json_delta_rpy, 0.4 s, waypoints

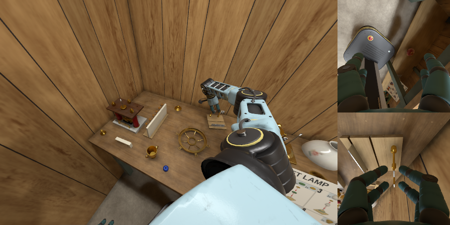R 326 -708 848, -34 -32 -88, 68 -74 0, 20, tips 19 -19 130, 19 17 131, -19 17 130, -19 -18 130. L 240 170 748, 11 -37 -92, 67 -65 34, 112, tips 19 66 131, 19 -66 131, -19 -66 131, -19 66 131. Base. Head -42 45. Camera 112 -57 1413, 53 -47 -71, -67 -74 0

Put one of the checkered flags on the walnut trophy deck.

{"right": {"position": {"x": -0.1, "y": -0.3, "z": -5.3}, "rotation": {"roll": -0.1, "pitch": -0.1, "yaw": 0.1}, "grip": 0.17, "thumb": {"thumb_x": 0.0, "thumb_y": 2.9, "thumb_z": 1.0}, "index": {"index_x": 0.0, "index_y": -0.7, "index_z": 0.6}, "middle": {"middle_x": 0.0, "middle_y": -0.7, "middle_z": 0.9}, "ring": {"ring_x": 0.0, "ring_y": 1.5, "ring_z": 1.0}}, "left": {"position": {"x": -0.1, "y": 0.0, "z": 0.0}, "rotation": {"roll": -0.1, "pitch": 0.0, "yaw": 0.0}}, "base": {"forward": 0.1, "left": 0.1, "turn_left": 0.0}}
